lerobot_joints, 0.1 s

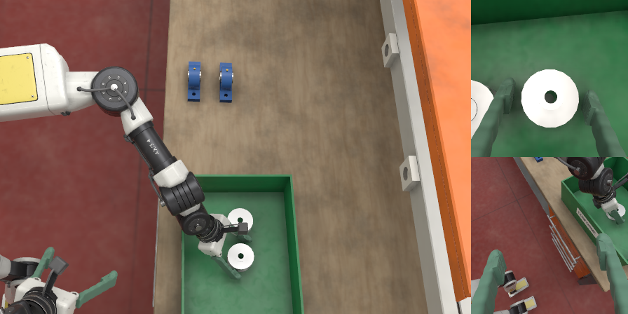R joints 129 42 -53 138 -76 15 -51, 420 -72 374, 25 64 -73, 94 -34 2, 124. L joints 119 10 -112 72 -45 -17 -46, 776 54 31, 54 -17 -83, -29 -96 0, 93. Torso joints 449. Camera 639 -372 1521, 8 44 -90, 100 -1 8
{"right_j1.pos": 129.0, "right_j2.pos": 41.6, "right_j3.pos": -52.5, "right_j4.pos": 138.4, "right_j5.pos": -75.9, "right_j6.pos": 14.8, "right_j7.pos": -51.0, "right_grip.pos": 100, "left_j1.pos": 118.9, "left_j2.pos": 10.1, "left_j3.pos": -112.1, "left_j4.pos": 71.9, "left_j5.pos": -45.2, "left_j6.pos": -16.9, "left_j7.pos": -45.9, "left_grip.pos": 75, "t1.pos": 449.2}

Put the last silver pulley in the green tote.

{"right_j1.pos": 129.1, "right_j2.pos": 41.6, "right_j3.pos": -52.5, "right_j4.pos": 138.5, "right_j5.pos": -75.9, "right_j6.pos": 14.8, "right_j7.pos": -50.9, "right_grip.pos": 100, "left_j1.pos": 120.2, "left_j2.pos": 10.6, "left_j3.pos": -111.2, "left_j4.pos": 73.2, "left_j5.pos": -46.8, "left_j6.pos": -16.7, "left_j7.pos": -45.2, "left_grip.pos": 75, "t1.pos": 449.2}
